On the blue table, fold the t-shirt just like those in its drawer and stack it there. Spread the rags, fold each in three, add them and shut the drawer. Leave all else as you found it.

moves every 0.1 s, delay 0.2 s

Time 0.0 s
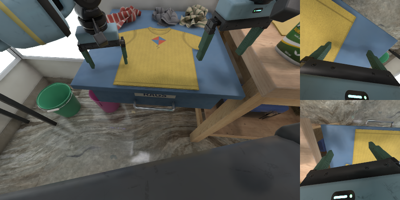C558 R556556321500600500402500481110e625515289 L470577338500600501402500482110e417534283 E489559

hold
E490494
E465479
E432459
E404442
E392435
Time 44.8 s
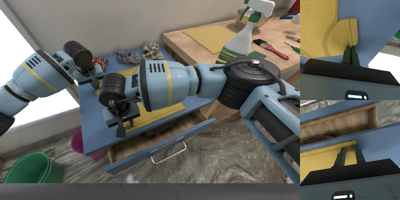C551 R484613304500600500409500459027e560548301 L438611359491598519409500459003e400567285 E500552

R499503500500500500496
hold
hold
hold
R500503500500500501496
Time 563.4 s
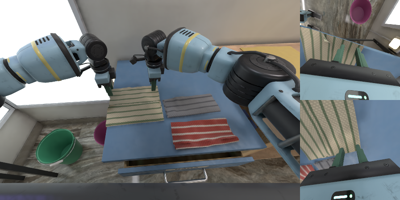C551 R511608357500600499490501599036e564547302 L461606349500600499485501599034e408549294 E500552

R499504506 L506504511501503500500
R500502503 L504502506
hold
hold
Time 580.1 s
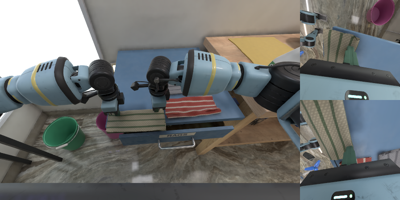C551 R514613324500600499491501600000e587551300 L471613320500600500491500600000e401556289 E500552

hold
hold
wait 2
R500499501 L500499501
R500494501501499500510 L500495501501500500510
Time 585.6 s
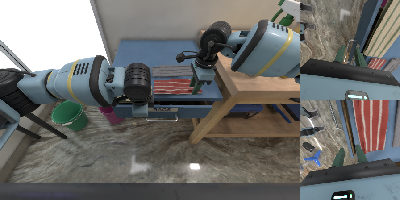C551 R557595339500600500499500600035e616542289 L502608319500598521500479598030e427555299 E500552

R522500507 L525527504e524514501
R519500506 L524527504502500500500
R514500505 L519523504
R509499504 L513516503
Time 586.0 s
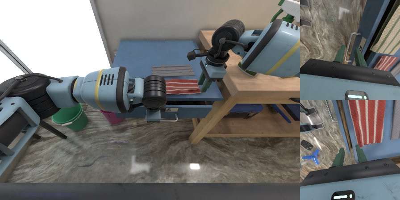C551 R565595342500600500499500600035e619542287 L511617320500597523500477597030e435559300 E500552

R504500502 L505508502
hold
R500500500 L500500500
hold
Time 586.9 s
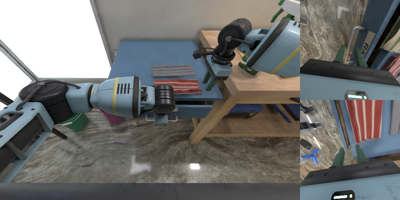C551 R570595344500600500499500600035e620542285 L517626322500597524500476597030e441563299 E500552

L500518505
L500519505
L500518505
L500518505
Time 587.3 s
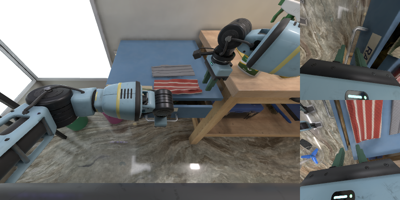C551 R570595344500600500499500600035e620542285 L517634324500597524500476597030e443568298 E500552

L500514504
L500510502
L500505501
hold
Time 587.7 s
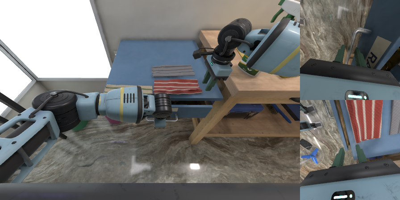C551 R570595344500600500499500600035e620542285 L517639326500597524500476597030e444571297 E500552

hold
hold
L500500500500500500470
hold
hold
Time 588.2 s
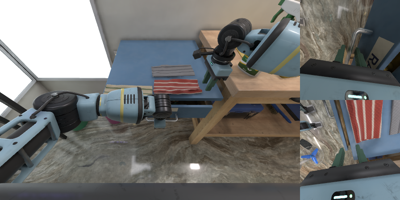C551 R570595344500600500499500600035e620542285 L517640326500597524500476597030e444571297 E500552

hold
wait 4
L500500497
L500500491
L500500482
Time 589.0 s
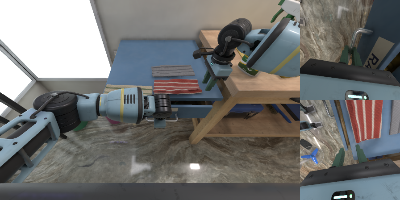C551 R570595344500600500499500600035e620542285 L517640326500597524500476597011e444571297 E500552

L500500475
L500500471
L500500470
L500500471
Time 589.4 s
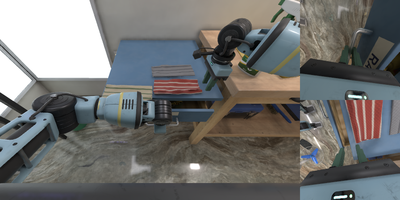C551 R570595344500600500499500600035e620542285 L517640318500597525500475597012e442572296 E500552

L500500472
L500500472
L500500471
L500500471
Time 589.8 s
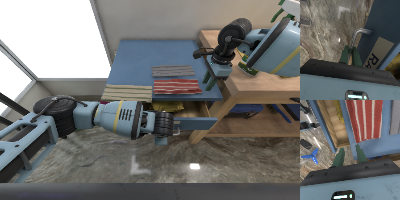C551 R570595344500600500499500600035e620542285 L517640305500597525500475597011e441575295 E500552

L500500471
L500500472
L501500472
L501500472
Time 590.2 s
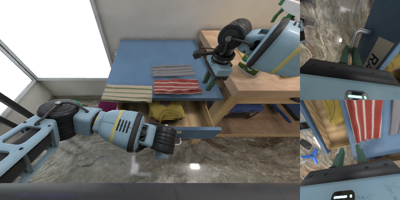C551 R570595344500600500499500600035e620542285 L517640294500597525500475597011e442578294 E500552

L501500472
L501500472
L501500471
L501500471
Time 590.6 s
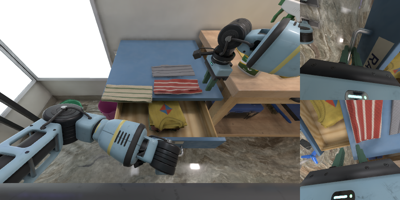C551 R570595344500600500499500600035e620542285 L517640281500597525500475597012e444582292 E500552

L501500471
L501499475
L501499481
L501499489
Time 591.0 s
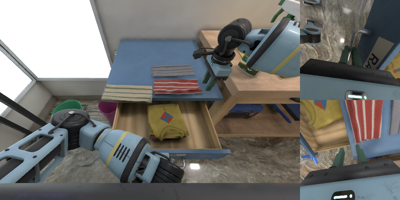C551 R570595344500600500499500600035e620542285 L517641271500597525500475597012e447585290 E500552

L501499494
hold
hold
hold
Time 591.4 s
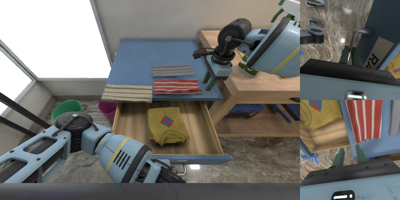C551 R570595344500600500499500600035e620542285 L517641267500597524500476597011e449587289 E500552

L501499499
L501499497
L501499495
L501499494
L501499494
L501499494
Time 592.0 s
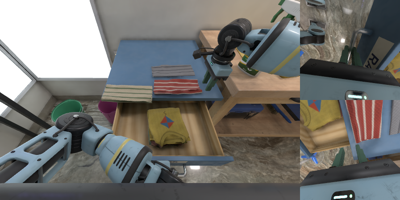C551 R570595344500600500499500600035e620542285 L517641265500597524500476597011e449588288 E500552

L501499494
L501499493
L501499493
L501499494
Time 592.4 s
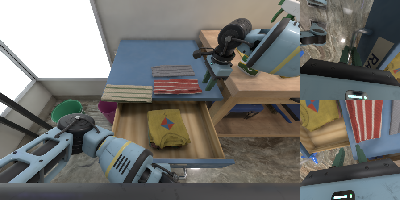C551 R570595344500600500499500600035e620542285 L517641263500597524500476597011e450588288 E500552

L501499495
L501499494
L501499495
L500500500500500500500
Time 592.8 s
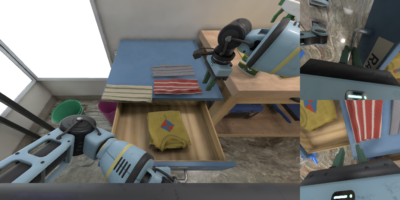C551 R570595344500600500499500600035e620542285 L517641261500597525500475597011e451589287 E500552

hold
hold
hold
hold
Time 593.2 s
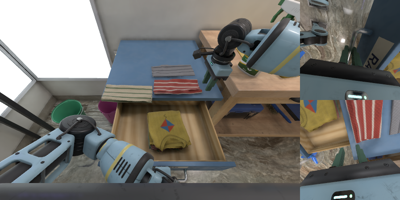C551 R570595344500600500499500600035e620542285 L517641262500597525500475597011e451589287 E500552

L500500499500500500520
hold
hold
hold
L500500501
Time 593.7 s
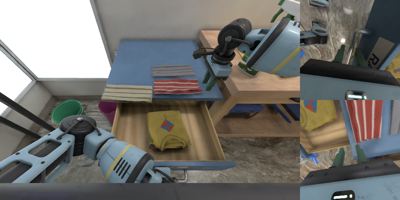C551 R570595344500600500499500600035e620542285 L517641261500597525500475597031e451589287 E500552

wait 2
L500499500
L501494498e505492505
L501488496e510483510
L501481495e512477512
R500500501 L500477495e512475512
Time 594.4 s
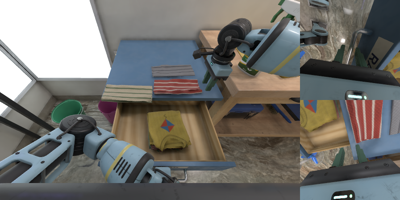C551 R570595344500600500499500600035e620542285 L517640261500597525500475597031e452588288 E500552

L500474497e511473512
R500501501 L499473499e509470513
R500501502 L497471503498500500500e504463515
R499501502 L495469506496500500500e495465514
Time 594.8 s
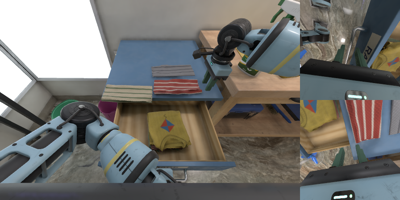C551 R570595344500600500499500600035e620542286 L517629259500597525500475597031e458574295 E500552

R499500502 L493468512494500500500e484468512
R499500503 L491469518494500501500e479464511
R499501503 L491473521495500500500e475469509
R499501503 L493477524495500500503e475479505
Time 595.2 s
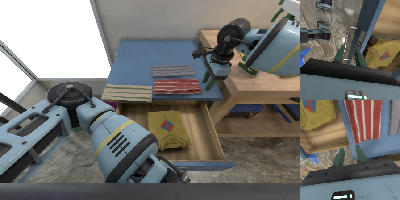C551 R570595345500600500499500600035e619542286 L515617262500598520500480598031e455563299 E500552

R499501503 L495482528496499500500
R498501503 L497486532497499500500
R498502503 L499488537498500500500
R499502504501500500503 L502488541498500500500
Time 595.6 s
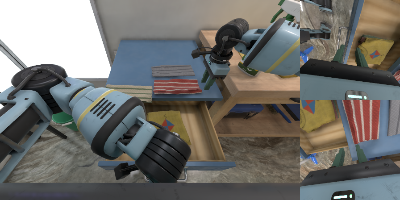C551 R569596346500600500499500600035e618543287 L512606274500599512499488599034e442552302 E500552

R499502504 L504489545498499500500
R498502504500499500500 L505490547498499500503
R497502505 L506491549498500500500
R498502505500500500504 L507493549498500500500
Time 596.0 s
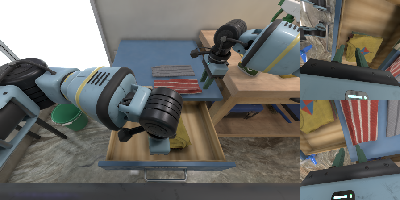C551 R568597348500600500499500600035e617543288 L513601292500600509499491600035e437549302 E500552

R498502505500500500500 L507494548498500500500e507493501
R498502505 L507495546e510493501
R497503505 L506497544499499500500e513495501
R498503505 L505499540498499500503
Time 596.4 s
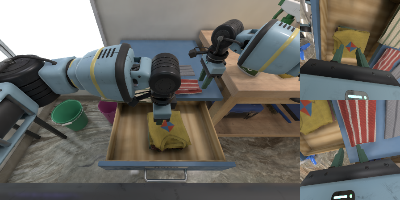C551 R568597350500600500499500600039e615543289 L515598310500600505499495600037e439547302 E500552

R498504505500499500500 L505501537
R497504505 L505502536
R496504506 L504504534500500500500
R497505506 L504505533
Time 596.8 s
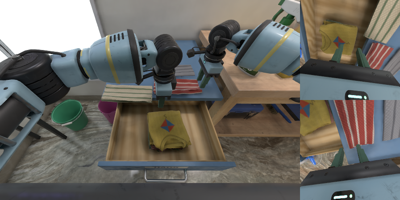C551 R567598352500600500498500600039e613544290 L518597328499600502498498600040e445546302 E500552

R497506506 L504506532500499499500
R497506506 L504507531500499499500
R497506507 L504509531499500500500
R497506507 L505510529
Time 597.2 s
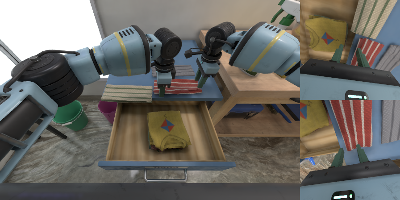C551 R565601354500600500498500600039e610545292 L519599342500600501498499600040e454547302 E500552

R497505506 L504509522
R498503504 L503506515
R499502502 L501503508501499500500
hold
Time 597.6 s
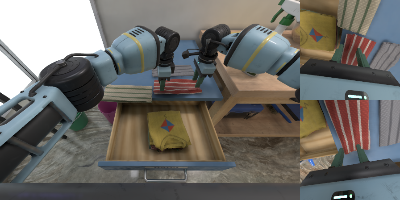C551 R564603357500600500498500600039e607546293 L521603354500600499498501600040e467547299 E500552

hold
hold
R500504498 L500503500
R500508497 L500507499
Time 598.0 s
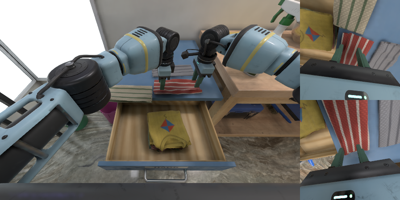C551 R564604358500600500498500600039e606546294 L521604356500600500497500600040e470547298 E500552

R500512496 L501510498
R500513496501499500500 L500511499
R500513498 L500511499
R500511499 L500510500501500500500
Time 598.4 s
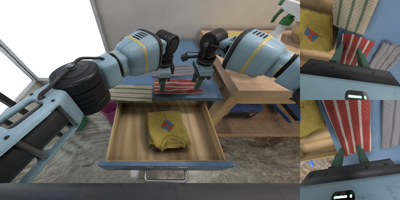C551 R563607356500600500497500600039e608548293 L521607355500600500497500600040e470550298 E500552

R500509499 L500508500
R500507500 L500507500
R500504500 L500505500
R500502500 L500503500
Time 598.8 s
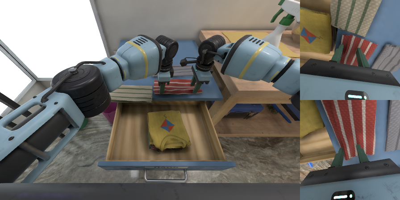C551 R564612356500600501497499600039e608550293 L521611355500600501497499600040e470552298 E500552

L500501500
L500500500500500500497
L500500500500500500496
hold
